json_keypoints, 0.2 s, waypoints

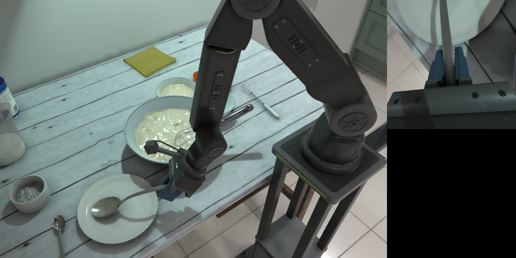R 178 339 824, 21 54 -81, 87 -49 -10, 14. Camera -240 541 1506, 58 -39 -71, -57 -82 -1
{"arm": {"points": [152.5, 274.1, 921.7, 163.4, 347.5, 825.8, 192.7, 330.9, 822.4]}}

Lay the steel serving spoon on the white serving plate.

{"arm": {"points": [153.0, 274.8, 899.5, 170.0, 344.9, 803.1, 187.3, 335.1, 801.1]}}
